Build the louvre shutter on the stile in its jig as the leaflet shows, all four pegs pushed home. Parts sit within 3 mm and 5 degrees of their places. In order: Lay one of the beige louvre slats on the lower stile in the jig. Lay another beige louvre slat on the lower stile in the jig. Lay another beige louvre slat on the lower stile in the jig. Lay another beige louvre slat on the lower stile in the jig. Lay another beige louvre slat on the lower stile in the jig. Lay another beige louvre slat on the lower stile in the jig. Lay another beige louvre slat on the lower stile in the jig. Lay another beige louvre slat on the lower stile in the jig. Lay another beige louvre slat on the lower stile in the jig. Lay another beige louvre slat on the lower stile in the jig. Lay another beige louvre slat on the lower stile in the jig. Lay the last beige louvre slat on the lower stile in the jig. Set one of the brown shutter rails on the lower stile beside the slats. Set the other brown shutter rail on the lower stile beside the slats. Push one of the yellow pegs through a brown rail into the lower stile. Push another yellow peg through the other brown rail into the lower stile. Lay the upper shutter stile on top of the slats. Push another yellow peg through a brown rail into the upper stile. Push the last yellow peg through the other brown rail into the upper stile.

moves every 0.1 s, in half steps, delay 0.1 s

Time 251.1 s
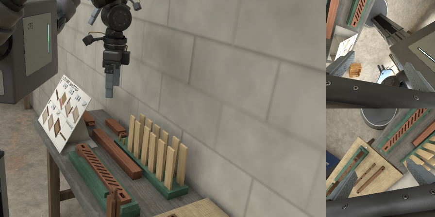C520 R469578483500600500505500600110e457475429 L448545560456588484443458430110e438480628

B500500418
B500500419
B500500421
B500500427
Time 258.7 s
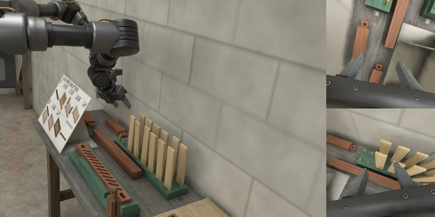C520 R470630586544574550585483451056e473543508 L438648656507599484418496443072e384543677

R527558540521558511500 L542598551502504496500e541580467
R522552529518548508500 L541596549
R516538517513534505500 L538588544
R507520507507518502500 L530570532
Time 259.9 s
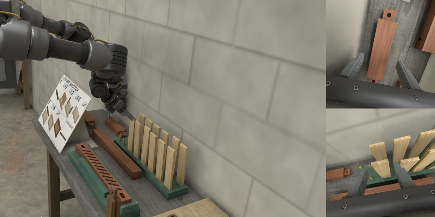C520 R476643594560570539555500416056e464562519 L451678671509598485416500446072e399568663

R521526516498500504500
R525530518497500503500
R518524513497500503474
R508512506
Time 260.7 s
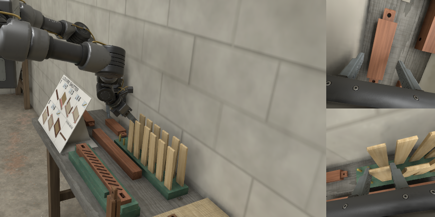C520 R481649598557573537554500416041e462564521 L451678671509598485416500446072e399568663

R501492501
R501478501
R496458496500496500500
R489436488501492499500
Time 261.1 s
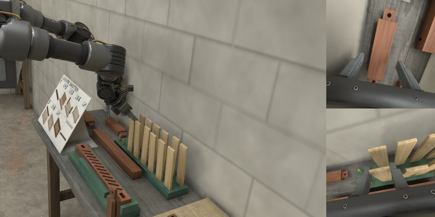C520 R481646598557573537555500416041e462563521 L451678671509598485416500446072e399568663

R473434471500478500500
R448450447500462500500e547444434
R429470430503450500500e551446414
R419478420503446500500e550458401
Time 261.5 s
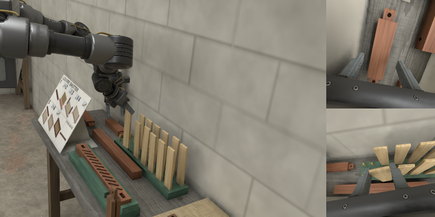C520 R474635591550572547569500427041e469554513 L451678671509598485416500446072e399568663

R418478418501444501500e544464395
R416478420501444501500
R413480428503446500500
R410484439503454500500
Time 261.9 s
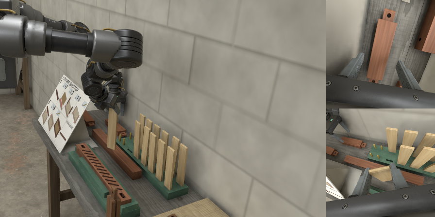C520 R458631575530572563590500457041e477547494 L451678671509598485416500446072e399568663

R406490459501464499500
R407498480500476500500e500520503
R419506496500486500500e492522529
R439506505e492516538
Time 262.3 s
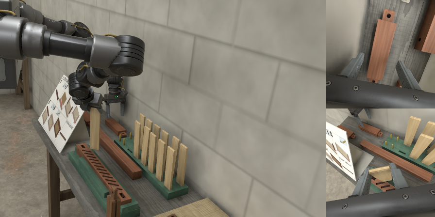C520 R440629568516571569598500478041e479550484 L451678671509599485416500446072e399568663

R462504506e493512531
R483502502e497506517
Re500500506
hold
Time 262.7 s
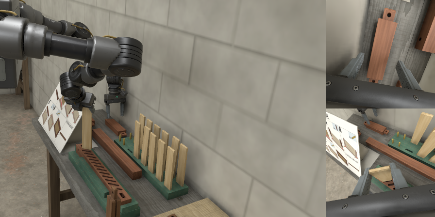C520 R434630569515571569598500479041e478552490 L451678671509598485416500446072e399568663

hold
R500506500
R500514500
R500522497
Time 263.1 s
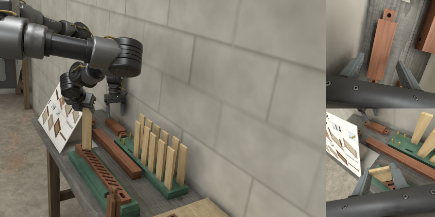C520 R434631569515571569598500479041e478553490 L451678671509598485416500446072e399568663

R500526497
R500528497
R500526500500500500500e497526491
R500518500e497514497
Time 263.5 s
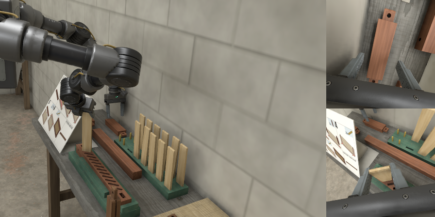C520 R434636569515571569598500479041e477559487 L451678671509599485416500446072e399568663

Re499504501
hold
hold
hold
R500506500499500501511
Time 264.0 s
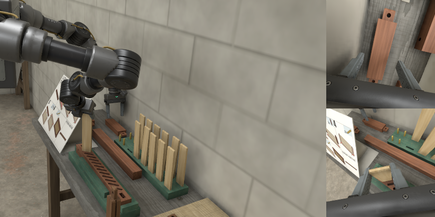C520 R434637569515571569598500479041e477561486 L450678671509598485416500446072e399568663

hold
hold
hold
R500490500
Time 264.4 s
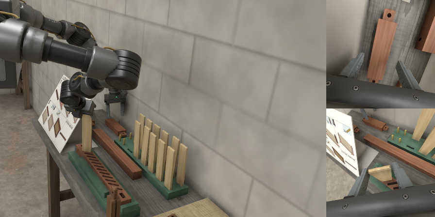C520 R434638569514571569598500479052e477561487 L451678671509598485416500446072e399568663

R500474500
R508456503500504500504
R524442505500510500500
R553450513499522499500
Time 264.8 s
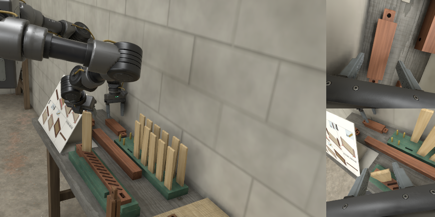C520 R435632569516571569597500477052e478556489 L451678671509599485416500446072e399568663

R588474521499538499500e490418556
R614500528500550500500e487446556
R622518528500554500500
R618534523499552499500
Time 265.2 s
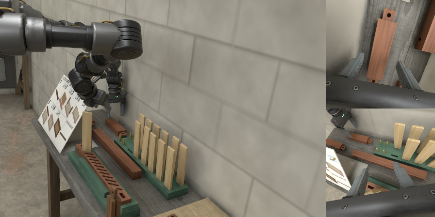C520 R452628574533571562588500453056e476541498 L450678671509598485416500446072e399568663

R612546523499550499500
R605556522499548499500
R600562519500544500500e482552533
R582556514500536500500e482550528
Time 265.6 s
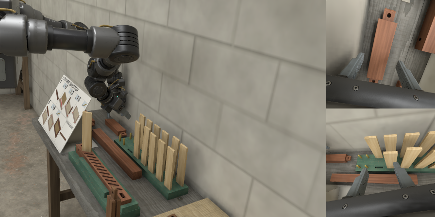C520 R474637578551571548568500427056e474546505 L451678671509599485416500446072e399568663

R559542510499528499500
R534526504499516499500
R513512502500508500500
R504504499
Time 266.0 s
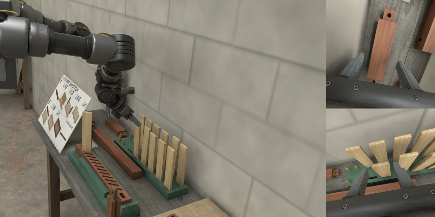C520 R485644580559571538555499417056e471553510 L451678671509598485416500446072e399568663

hold
hold
R506510503501500499500
R511520509502500496500
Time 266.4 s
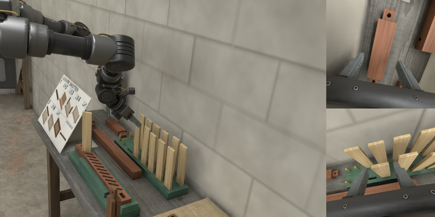C520 R485644580559571538555500416056e471554510 L451678671509598485416500446072e399568663

R515524510502500496500
R515522510503500497474
R511514506
R503506503
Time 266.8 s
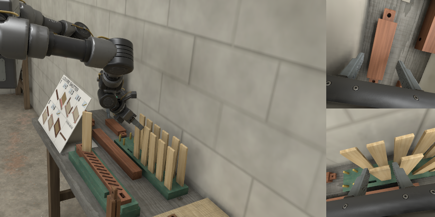C520 R488649582561569539554500416044e470557511 L451678671509598485416500446072e399568663

hold
R500498500
R500486500
R499470499500498500500
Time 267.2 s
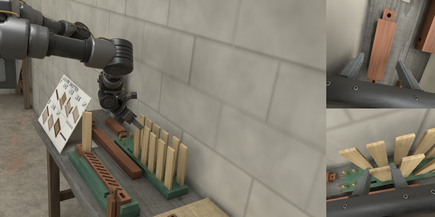C520 R488649582561569539555500416041e470557511 L451678671509598485416500446072e399568663

R489446494500494500500
R478432485500486500500
R451442469499470501500
R431462455499456501500e531458425
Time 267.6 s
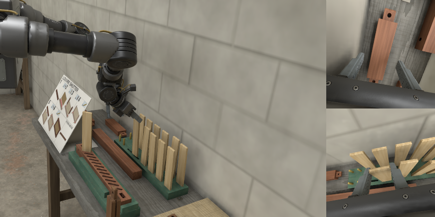C520 R485638581558569543560500420041e472551508 L451678671509598485416500446072e399568663

R414476446499446501500e536486395
R413478445499444501500e533506381
R411478443500444503500e527522371
R410478448500446503500e518524382
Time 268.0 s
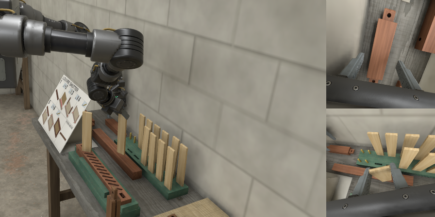C520 R469633571539570559584499445041e478546490 L451678671509598485416500446072e399568663

R404482456501450501500e507520414
R401488467500458500500e504514452
R403496481500470500500e499520490
R411500496499480501500e497524517
